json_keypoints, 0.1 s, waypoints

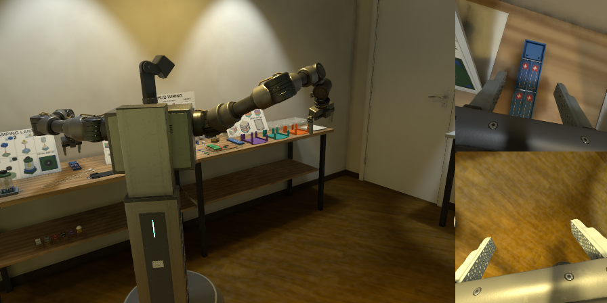R 103 -779 296, 41 -14 -90, 36 -88 30, 110. L 614 632 102, 43 27 -86, 53 -85 -1, 70. Base. Camera -1342 -271 623, 96 -4 -28, -5 -100 -4
{"right": {"points": [53.2, -762.1, 403.8, 79.0, -721.7, 276.0, 126.4, -836.1, 315.6]}, "left": {"points": [562.5, 599.3, 205.2, 637.5, 593.8, 101.4, 589.8, 670.1, 101.9]}, "base": [0.0, 0.0, 0.000]}

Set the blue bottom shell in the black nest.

{"right": {"points": [53.8, -762.0, 404.7, 79.5, -721.7, 276.8, 126.9, -836.1, 316.4]}, "left": {"points": [570.2, 606.9, 159.0, 645.1, 601.5, 55.1, 597.5, 677.9, 55.8]}, "base": [0.0, 0.0, -0.001]}
